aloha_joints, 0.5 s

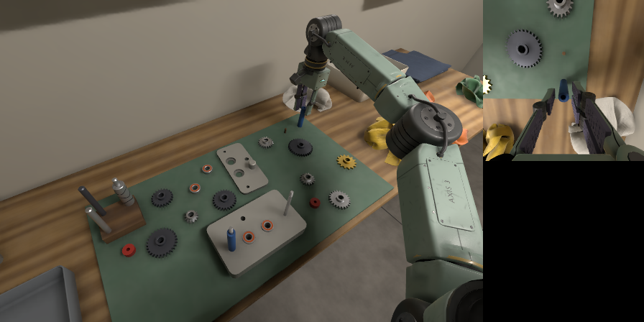R joints 54 101 -85 48 -85 101 -94, 809 -331 934, 0 0 -100, 100 -1 0, 30. Torso joints 619. Base. Camera 369 227 1421, 54 -37 -75, -55 -83 1
[0.946, 1.760, -1.481, 0.841, -1.486, 1.766, -1.645, 0.25, 0.619, 0.000, 0.000, 0.000]

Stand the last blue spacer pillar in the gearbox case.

[0.950, 1.751, -1.484, 0.851, -1.489, 1.756, -1.640, 0.06, 0.619, 0.000, 0.000, 0.000]
